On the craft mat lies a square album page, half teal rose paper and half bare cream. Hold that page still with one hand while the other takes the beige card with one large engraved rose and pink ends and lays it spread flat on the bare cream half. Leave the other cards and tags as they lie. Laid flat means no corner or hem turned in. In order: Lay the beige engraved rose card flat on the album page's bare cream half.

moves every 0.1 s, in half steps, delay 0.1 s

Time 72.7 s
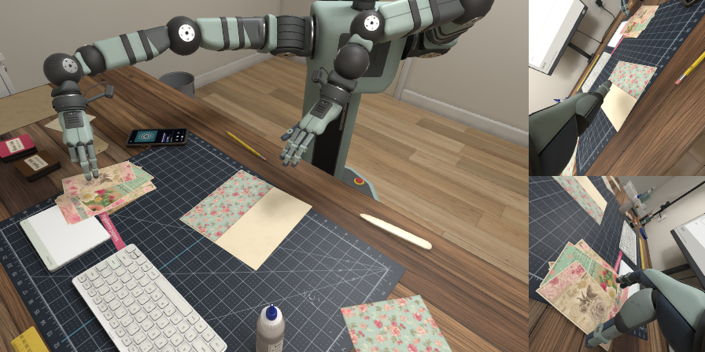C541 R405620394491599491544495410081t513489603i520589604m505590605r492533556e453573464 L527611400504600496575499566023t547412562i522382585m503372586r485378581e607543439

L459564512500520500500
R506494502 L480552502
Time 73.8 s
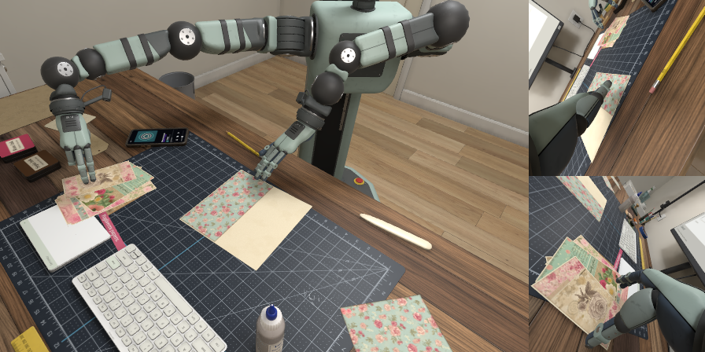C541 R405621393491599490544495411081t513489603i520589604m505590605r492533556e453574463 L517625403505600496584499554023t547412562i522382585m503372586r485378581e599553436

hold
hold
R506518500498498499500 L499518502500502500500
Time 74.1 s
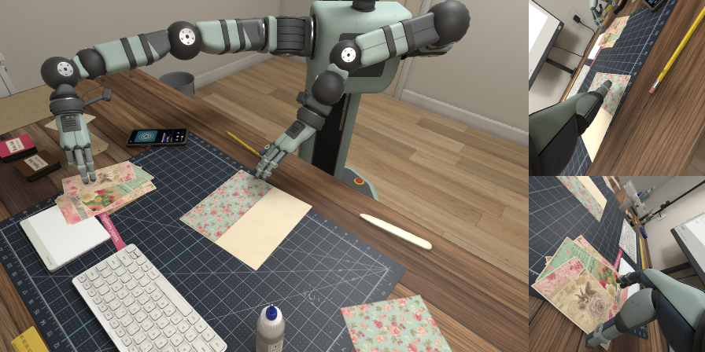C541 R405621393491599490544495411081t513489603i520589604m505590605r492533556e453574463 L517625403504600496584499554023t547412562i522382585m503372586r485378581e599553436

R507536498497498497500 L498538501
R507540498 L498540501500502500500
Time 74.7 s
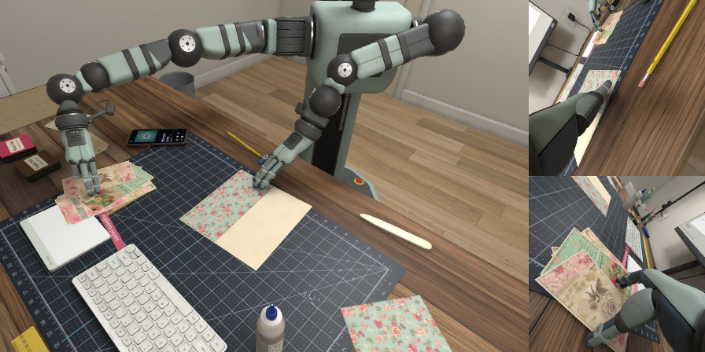C541 R405630392493599489545493411081t513489603i520589604m505590605r492533556e453579462 L517633403504600496585498553023t547412562i522382585m503372586r485378581e598557435

L502500501
hold
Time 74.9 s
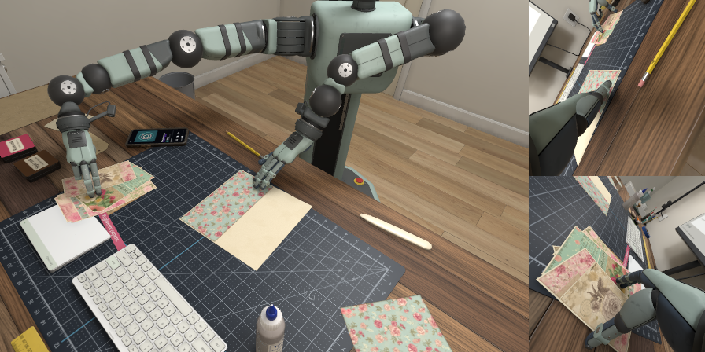C541 R405630392493599488545493411081t512489603i520589604m505590605r492533556e453579462 L517633403504600496585499553023t547412562i522382585m503372586r485378581e598557435

hold
hold
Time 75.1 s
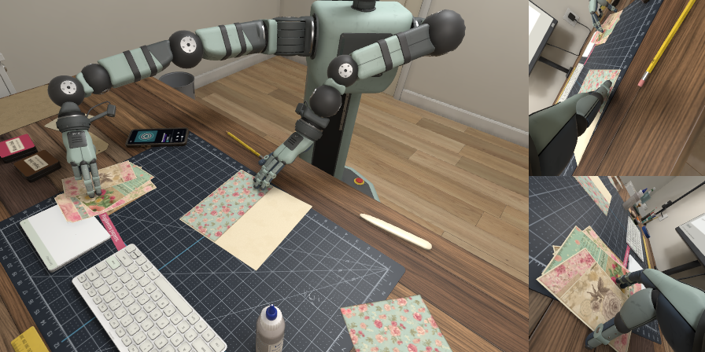C541 R405630392493599489545493411081t512489603i520589604m505590605r492533556e453579462 L517633403504600496585499553023t547412562i522382585m503372586r485378581e598558435

hold
Rt501501501 L499502502
L499504502
Ri500501500
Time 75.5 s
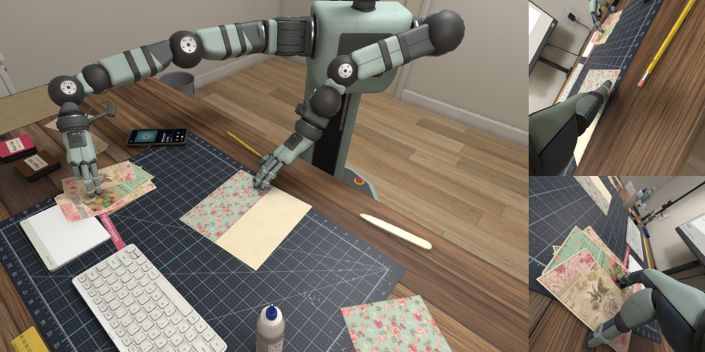C541 R405630392492599489545493411081t512489603i520589604m505590605r492533556e453580462 L517633403504600496585499553023t547412562i522382585m503371586r485378581e598558435

Rt501502501 L502502501i500497496m501500500
hold
Li500497496
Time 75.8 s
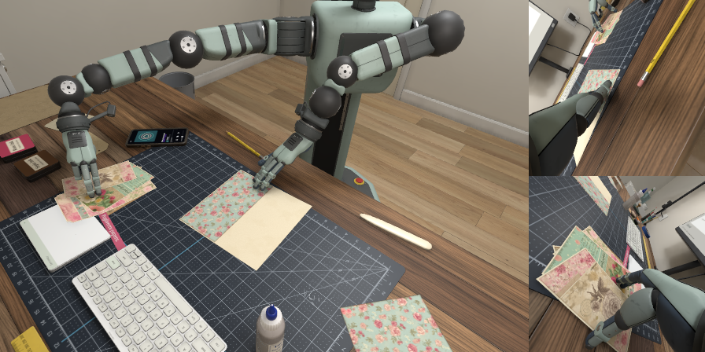C541 R405630392492599489545493411081t512489603i520589604m505590605r492533556e453580462 L517634403504600495585499553024t547412562i522381584m503371585r485378581e598558435

Rt501504501i500498500m500498500 Li500498496
R506504502t500504501i500499500m500499500 Li500498496
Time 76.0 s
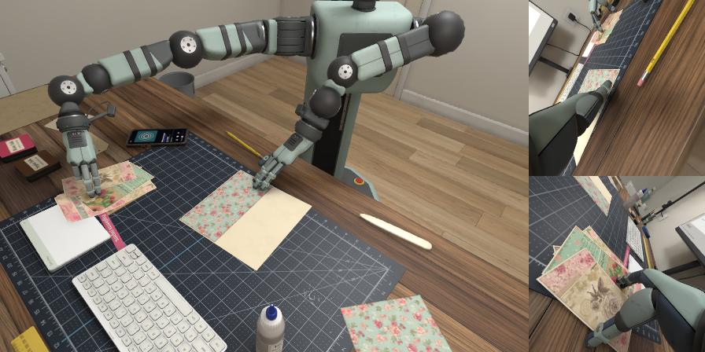C541 R405630392492599489545493411081t512489603i520589604m505590605r492533556e453580462 L517634403504600495585499553024t547412562i522381583m504371585r485378581e598558435

Rt500508502i500497501m500497501r500500499 Li500498495
R506504500t500516504i500494502m500492501r500500497
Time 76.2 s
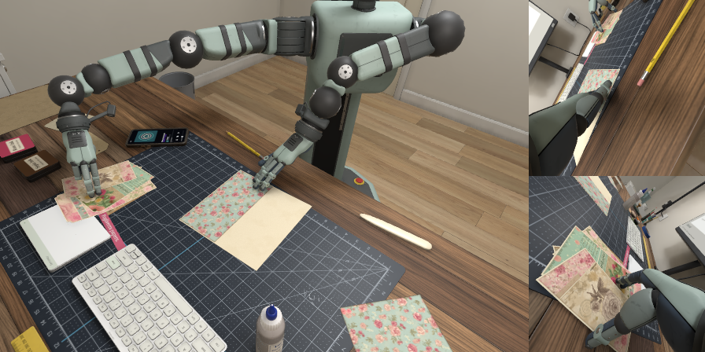C541 R405630392492599489545493411081t512489603i520588605m505589605r492533556e453580462 L517634403504600495585499553024t547412562i522381583m504371585r485378581e598558435

R506504500t501520504i500492502m500490501 Li500499498m500501502
R506504500 Li500500501
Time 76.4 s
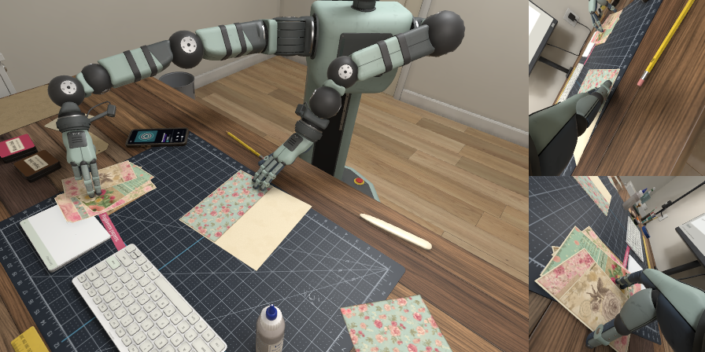C541 R406630392493599488545493411081t512491604i520586605m505587606r492534554e453580462 L517634403504600495585499553025t546412562i522380581m504371585r485378581e598558435

Rr500500498 Li500502503
R506504502i500495501r500500498 Li500501502m500501501
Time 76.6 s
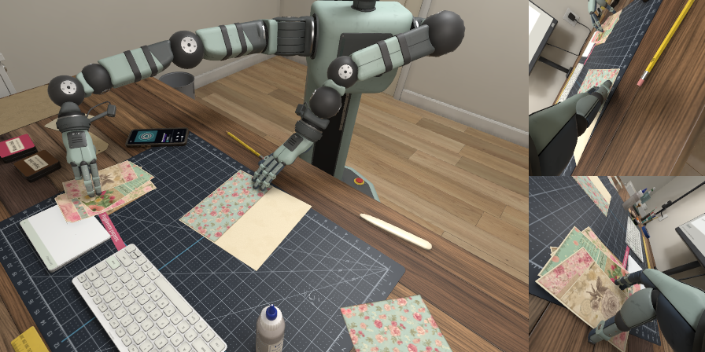C541 R406630391492599489545493411078t511494605i520584606m505585606r492533553e454580461 L517634403504600495585499553025t546412562i523379580m504370585r485378581e598558435

Rt501516502r500500498
R506502502r500500498
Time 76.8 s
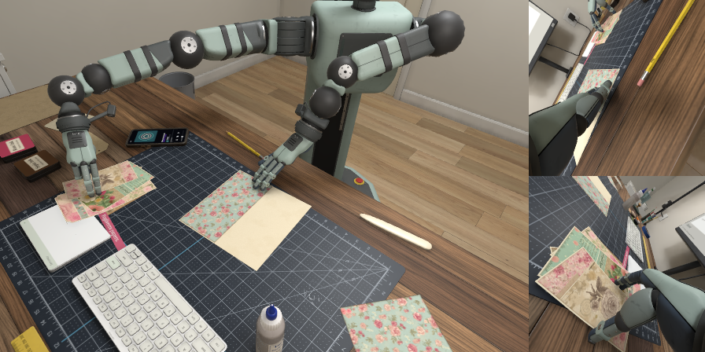C541 R406630391492599489545493411078t511494605i520584606m505585606r492534551e454579461 L517634403504600495585499553025t546412562i522380582m504370585r485378581e598558435

R505500504i500495501r500500498
R505498504m500492500r500501498
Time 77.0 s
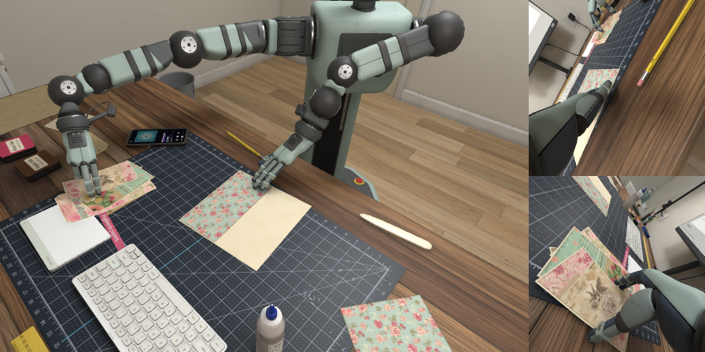C541 R406630391492599489545493411077t511495605i520584606m505585606r492534550e454579461 L517634403504600495585499553025t546412562i522379581m504370585r485378581e598558435

R505494504i500494501r500501498
R505482504t501515502 Lm501502502
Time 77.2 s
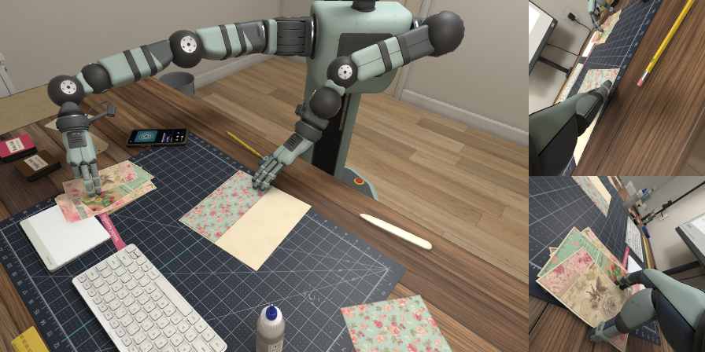C541 R406630391493599489545493411077t511495605i520584606m505585606r492534549e453579461 L517634403504600495585499553025t546412562i522379582m504370584r485378581e598558435

R505470504t501515502r500501499
R505456504t502514501i500495501m500493500r500501499
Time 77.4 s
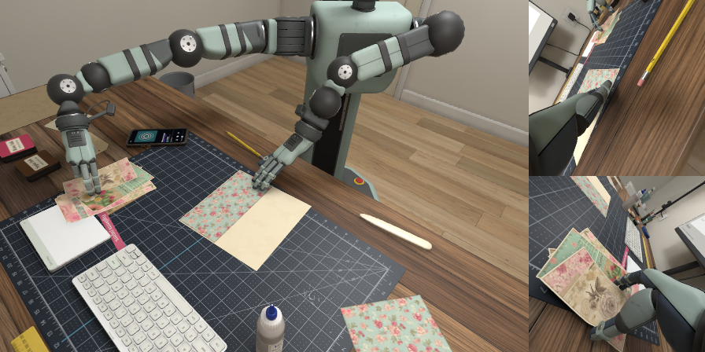C541 R406627391493599489545493411069t511501606i520581606m505582605r492535548e453578462 L517634403504600495585499553025t546412562i522379582m504370585r485378581e598558435

R505448504498500499500i500495501 Lm500503503
R507460504t501506500i500497500r500501499
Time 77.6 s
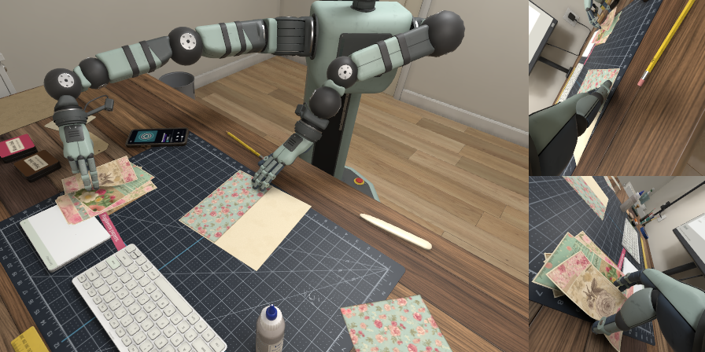C541 R406623391493599489545493411061t512506606i520580607m505579606r492535547e454575462 L517634403504600495585499553025t546412562i522379582m504370585r485378581e598558435

R507482504t500501500i500498500m500498500
Rt500498499i500500499m500499500 Lm500503503
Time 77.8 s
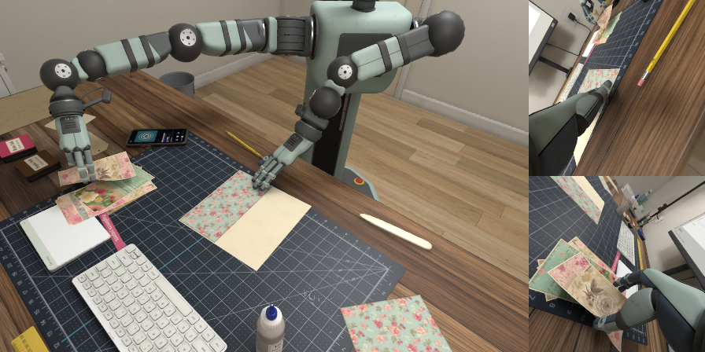C541 R406620391493599488545492411058t513508606i520579607m505579605r492536547e453575462 L517634403504600495585499553025t546412562i522379582m504371585r485378581e598558435

Rt500497499i500501499m500501500r500500501 Lm500503503
Rt500497499r500499502 Lm500503504
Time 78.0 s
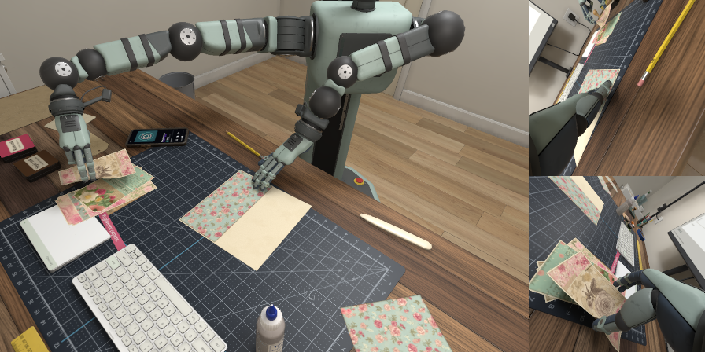C541 R406620391493599488545492411063t513504606i520579606m505579605r492536547e454575462 L517634403504600495585499553024t546412562i522379582m504371585r485378581e598558435

Rr500499503 L503500503m500504504
Rr500499503 Lm500503504
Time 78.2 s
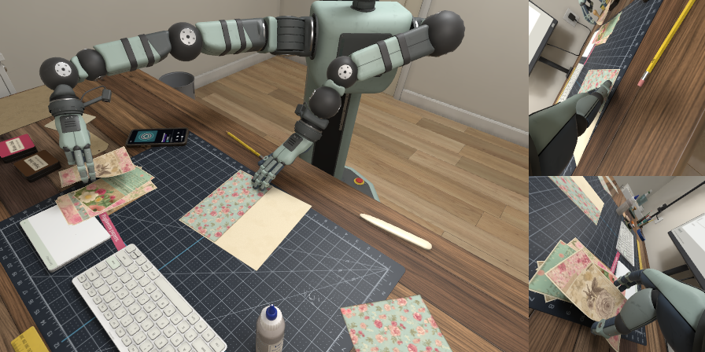C541 R406620391493599488545492411067t513501605i520580605m505581605r492536548e454575462 L517634403504600495585499553024t546412562i522379582m504371585r485378581e598558435

Rt500501500r500499503 Lm500503503
Rm500499500r500499503
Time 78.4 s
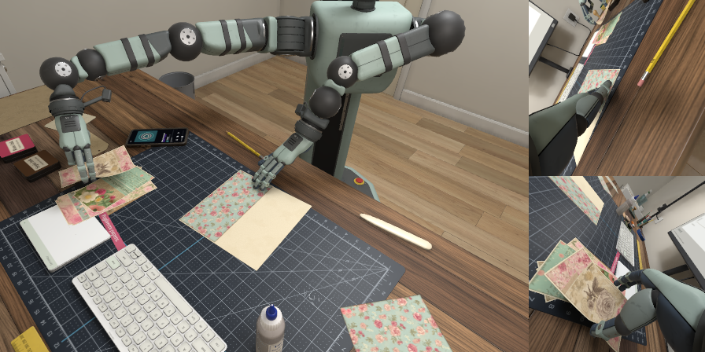C541 R406620391493599488545492411069t513500605i520581605m505581605r492535550e454575462 L517634403504600495585499553024t546412562i522379582m504371586r485378581e598558435

R522492496500498500500t500501500
R546488487501496502500i500499500r500500502
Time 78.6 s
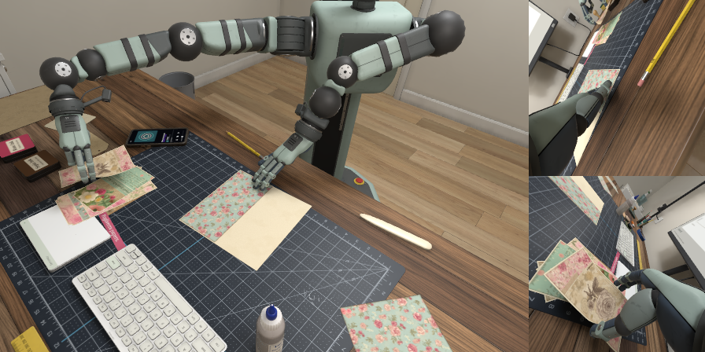C541 R406620391493599488545492411070t513499604i520581605m505581605r492534551e454575462 L517634403504600495585499553024t546412562i522379582m504371586r485378581e598558435

R573482474501492502500i500500501
R593478470500488500500i500500501
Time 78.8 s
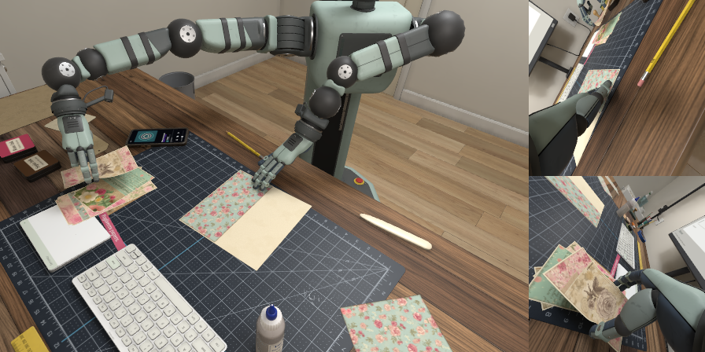C541 R410619389493599489546493412071t513498604i520581605m505582605r492534553e454571463 L517634403504600495585499553024t546412562i522379582m503371585r485378581e598558435

R602478466500488500500r500500501 Lm501503504
R604480469499488502500i500499499
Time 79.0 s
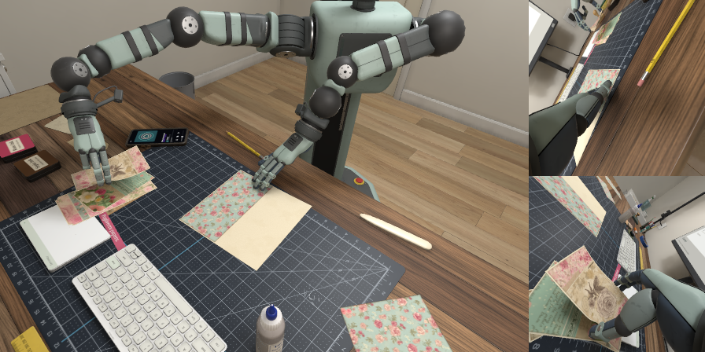C541 R419617385493599488550493414072t513498604i520582606m505582605r492534553e456564462 L517634403504600495585499553024t546412562i522379582m503371585r485378581e598558435

R606484468499488502500
R606488468501488502500
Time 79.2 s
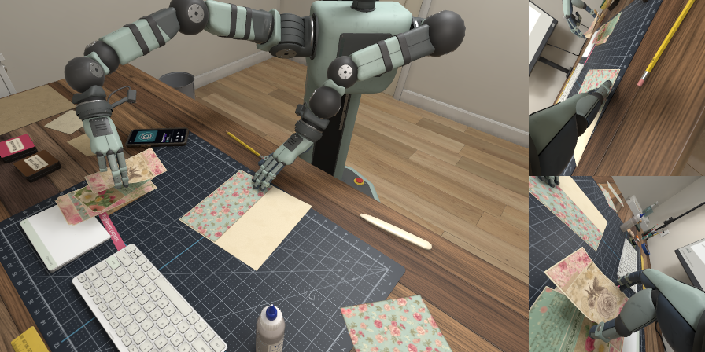C541 R432614381493599488555494416071t513498604i520581606m505582605r492534554e463552458 L517634403504600495585499553024t546412562i522379582m504371586r485378581e598558435

R606492468501488502500e547456475 Lm500502503
R607494470500488500500r500500501
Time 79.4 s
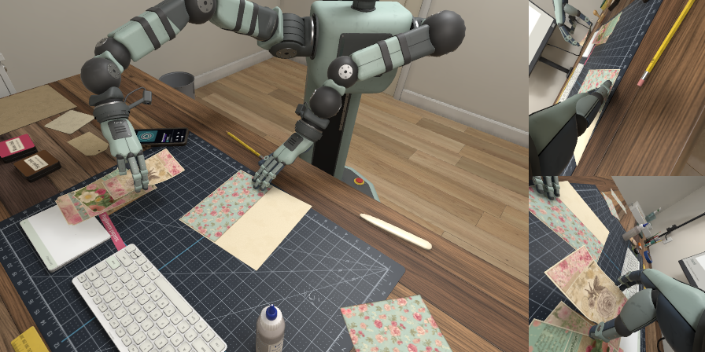C541 R440614378492599488557494418071t513498604i520581605m505582605r492534554e466549456 L517634403504600495585499553024t546412562i522379582m504371586r485378581e598558435

R607498472500488500500 Lm500503503
R607500470499488502500 Lm500505505
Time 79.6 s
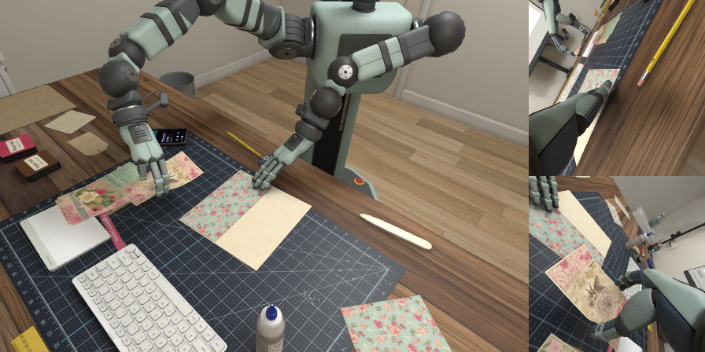C541 R453613373493599488561495421072t513498604i520582605m505582605r492534554e473543453 L517634403504600495585499553025t546412562i522379582m504371586r485378581e598558435

R607504472501488502500
R609504473501488502500 Lm500502502
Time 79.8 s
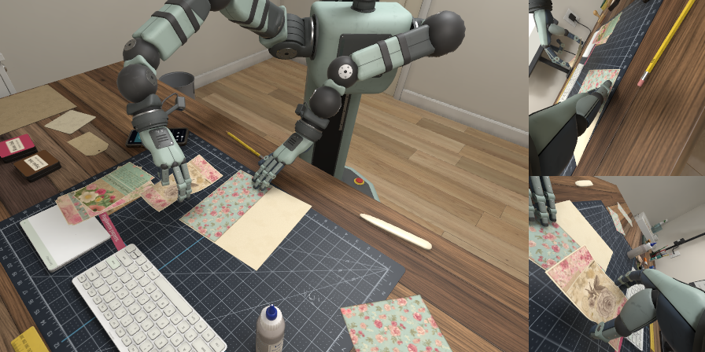C541 R462613371492599488564495423072t513498604i520582605m505582605r492534555e476541451 L517633403504600495585499553024t546412562i522379582m504371586r485378581e598558435

R606506474499488502500
R608510476500486500500
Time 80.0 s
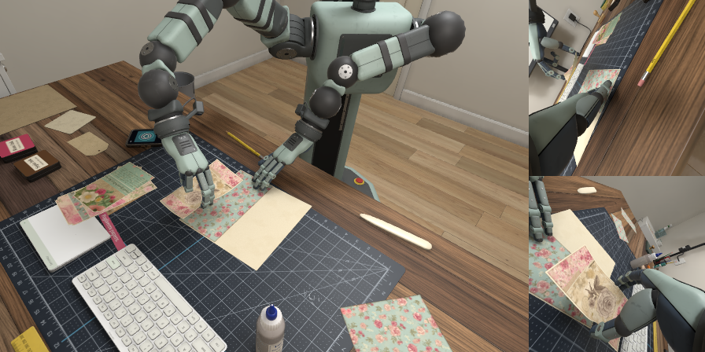C541 R473614367492599488567496426072t513498604i520582605m505582605r492534555e482539448 L517633403504600495585499553024t546412562i522379582m504372586r485378581e598558435

R605514478500488500500
R604516480499488502500
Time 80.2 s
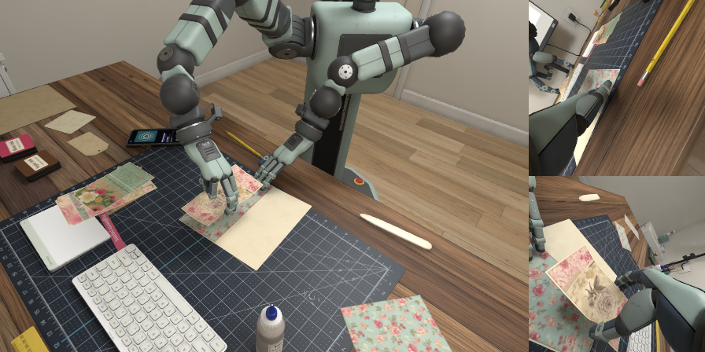C541 R484615364492599488571497429072t513498604i520582605m505582605r492534555e487538445 L517634403504600495585499553025t546412562i522379582m504371586r485378581e598558435

R589514483499490502500
R569510487
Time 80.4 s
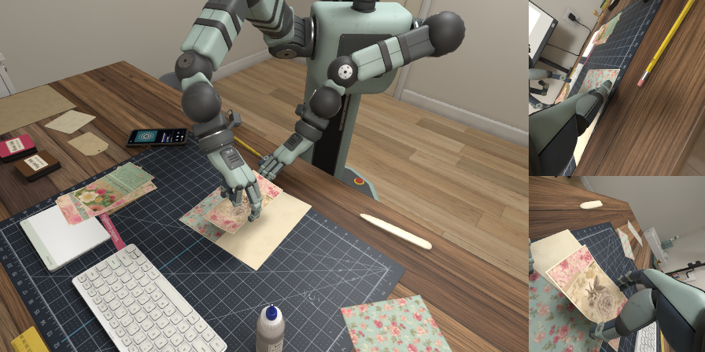C541 R495617362492599487574497432072t513498604i520582605m505582605r492534555e493538442 L517634403504600495585499553025t546412562i522379582m504371585r485378581e598558435

R540506493500496500500
hold
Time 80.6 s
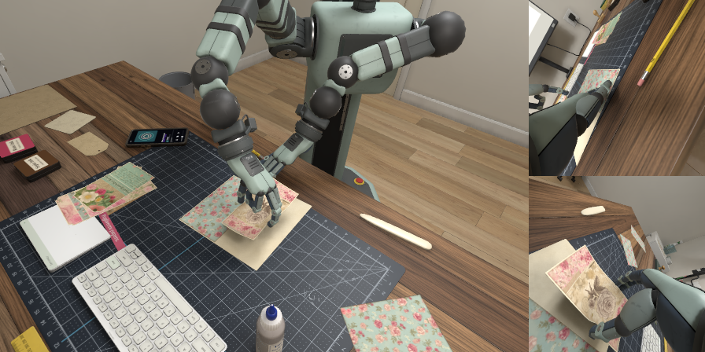C541 R502618360492599487575497434072t513498604i520582605m505582605r492534555e497538440 L517634403504600495585499553025t546412562i522379582m504371585r485378581e598558435

hold
hold
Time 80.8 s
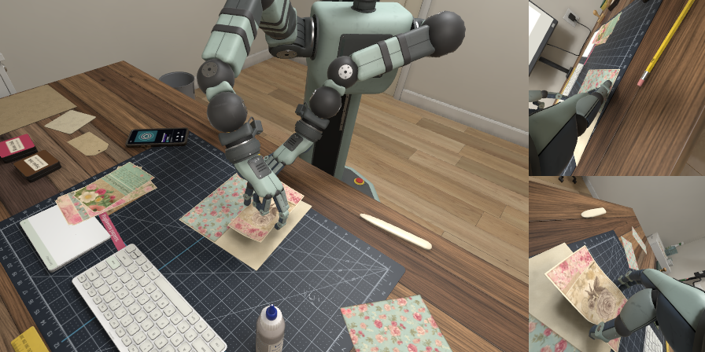C541 R504619360492599487576498435072t513498604i520582605m505582605r492534555e498538440 L517634403504600495585499553025t546412562i522379582m504371585r485378581e598558435

hold
hold
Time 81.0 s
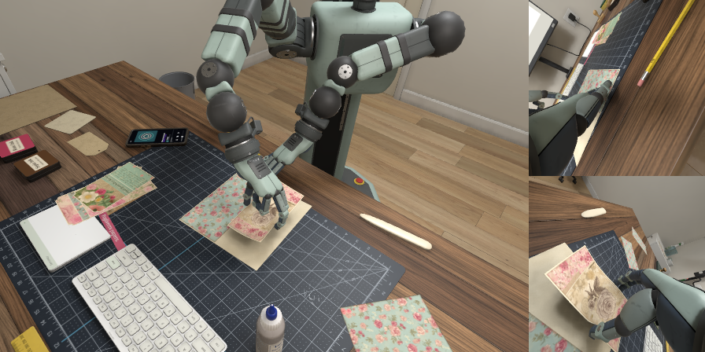C541 R504619360492599487576497435072t513498604i520582605m505582605r492534555e498538440 L517634403504600495585499553025t546412562i522379582m503371586r485378581e598558435

R501496502
R501494502
hold
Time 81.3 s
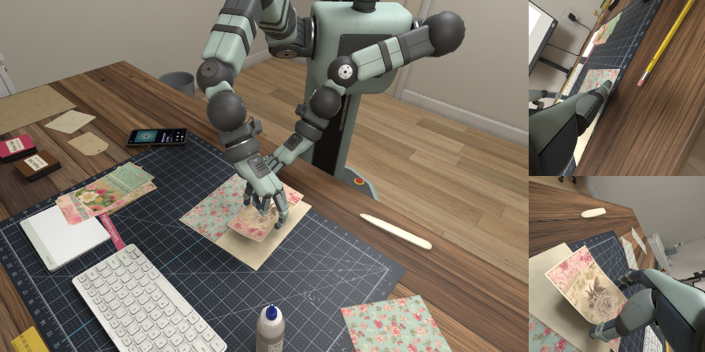C541 R504619360493599487576497435072t513498604i520582605m505582605r492534555e498538440 L517634403504600495585499553025t546412562i522379582m503371586r485378581e598558435

Lm501503503
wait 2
R501508502
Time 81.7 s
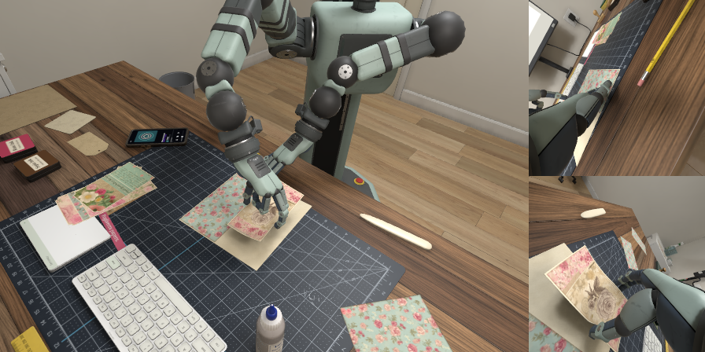C541 R504618360492599487576497435072t513498604i520582605m505582605r492534555e498538440 L517634403504600495585499553024t546412562i522379582m504371586r485378581e598558435

R501522504
R501534504499500502500
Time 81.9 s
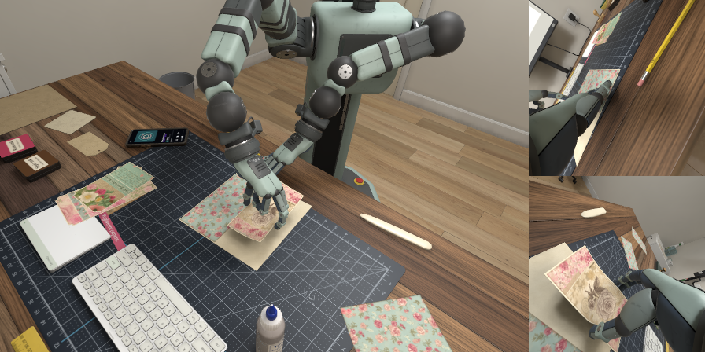C541 R504620360492599487576497435072t513498604i520582605m505582605r492534555e498538440 L517634403504600495585499553024t546412562i522379582m504371586r485378581e598558435

R501536502499498502500
R501528502
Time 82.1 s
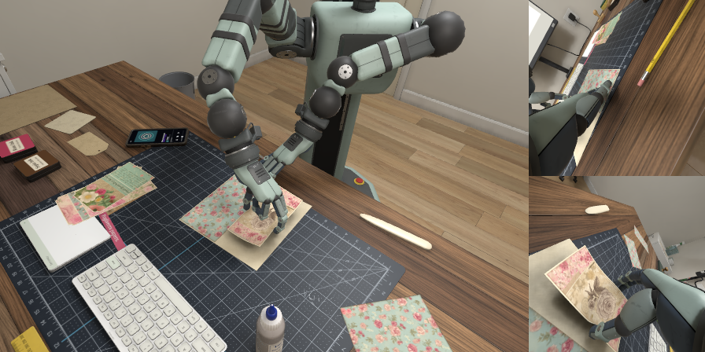C541 R504625360492599487576498435072t513498604i520582605m505582605r492534555e498541438 L517634403504600495585499553024t546412562i522379582m504371586r485378581e598558435

R501522502
R501514502t500501500i500500501m500499500
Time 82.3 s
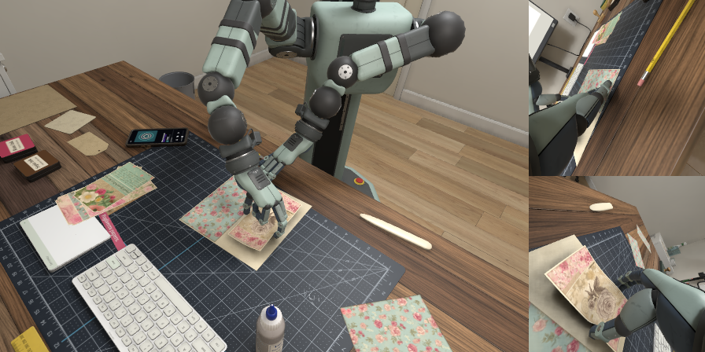C541 R504627360492599487577498436072t513498604i520582605m505582605r492534555e497542437 L517634403504600495585499553024t546412562i522379582m504371586r485378581e598558435

R501506502t500496500i500504500m500503500
R501502502t500493499i500506500m500507500
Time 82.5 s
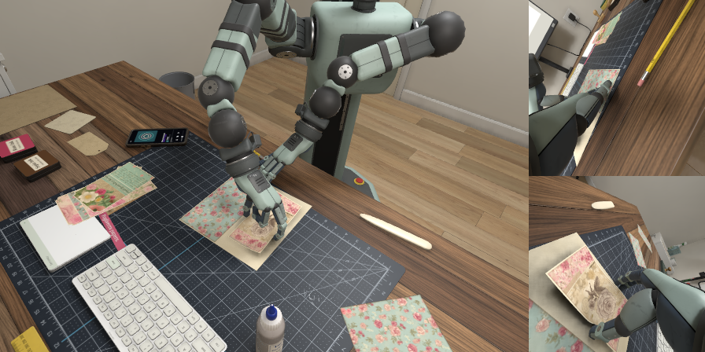C541 R504628360492599487577498436073t513497604i520582605m505583605r492534555e497542437 L517634403504600495585499553024t546412562i522379582m504371586r485378581e598558435

R501502502t500493499m500506500r500500501
R501502502i500504499
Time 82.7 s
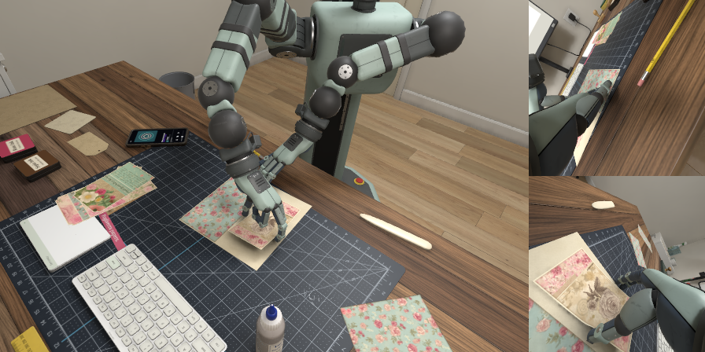C541 R504628360492599487577498436081t513492604i520587605m505587605r492534555e497543437 L517634403504600495585499553024t546412562i522379582m504371586r485378581e598558435

hold
R501500502
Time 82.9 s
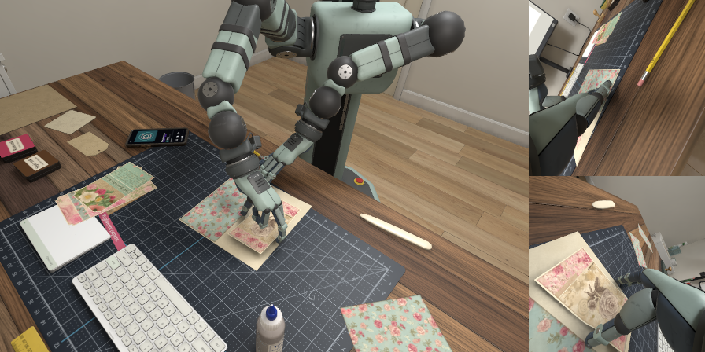C541 R504629360492599487577498436081t513489603i520588605m505589605r492534556e497543436 L517634403504600495585499553024t546412562i522379582m504371586r485378581e598558435

Lm500502503
hold
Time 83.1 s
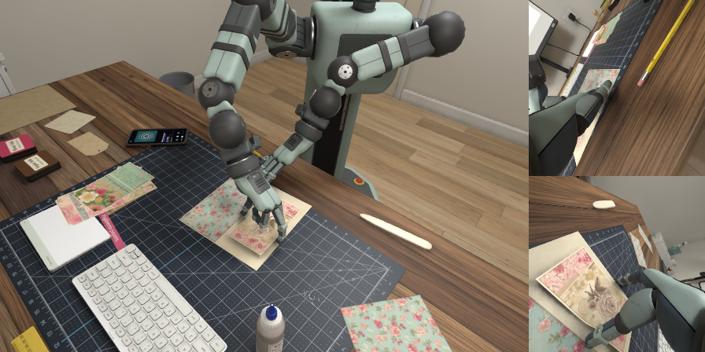C541 R504629360492599487577498436081t513489603i520587605m505589605r492534556e497543436 L517634403504600495585499553024t546412562i522379582m504371586r485378581e598558435

hold
Lm500502502
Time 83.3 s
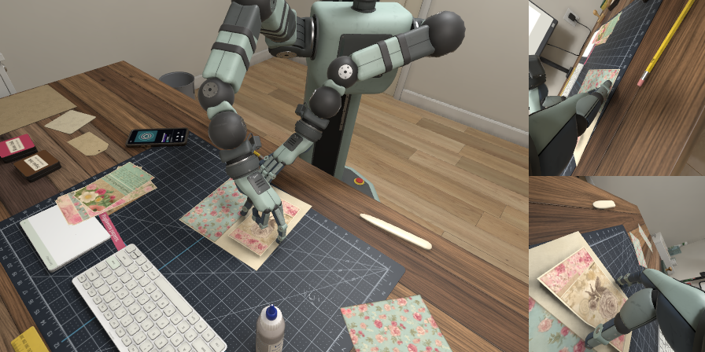C541 R504629360492599487577498436081t513489603i520587605m505589605r492534556e497543436 L517634403504600495585499553025t546412562i522379582m504371586r485378581e598558435

hold
hold
R502496501 Lm500503502
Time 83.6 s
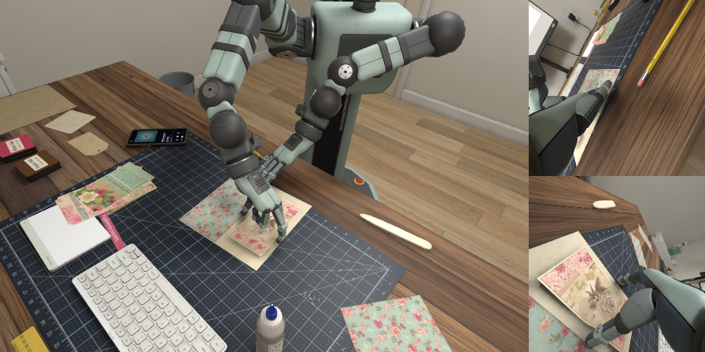C541 R504629360492599487577498436081t513489603i520587605m505589605r492534556e497543436 L517634403504600495585499553025t546412562i522379582m504371585r485378581e598558435

R501486502 Lm500503503
R501476504501500498500t500502501i500499500m500498500
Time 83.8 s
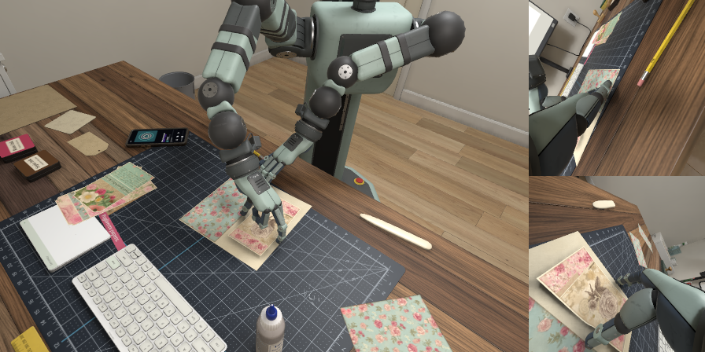C541 R504629360492599487577498436081t513489603i520587605m505589605r492534556e497543436 L517634403504600495585499553024t546412562i522379582m504371585r485378581e598558435

R498478506505498497500t500505501i500495500m500495500
R494488506507496496500t500509501i500492500m500492500 Lm500503504
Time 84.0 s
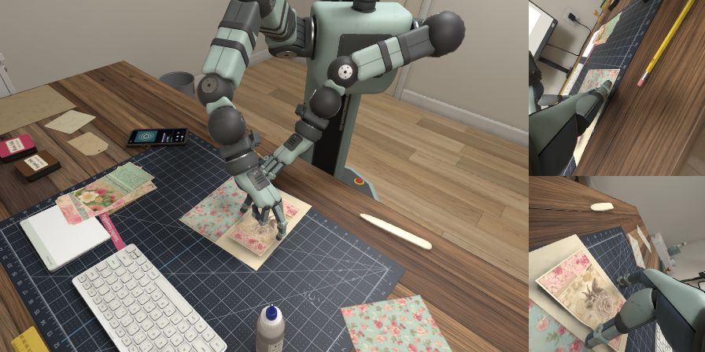C541 R503626360493599487577498436081t513490603i520585606m505588605r492534556e497542437 L517634403504600495585499553024t546412562i522379582m504371585r485378581e598558435

R492498506507496496500t500511501i500492499m500490500
R492500506506496495500t500510501m500489500
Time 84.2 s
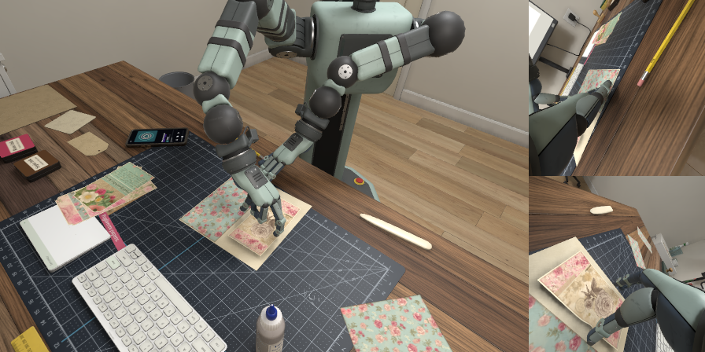C541 R503625361494599490578498437074t513494604i520579607m505583605r492534556e496542437 L517634403504600495585499553025t546412562i522379582m503371585r485378581e598558435

R494498506506496495500i500495499m500488500
R496498507507498496500t500504499i500493500m500488500 Lm501503503
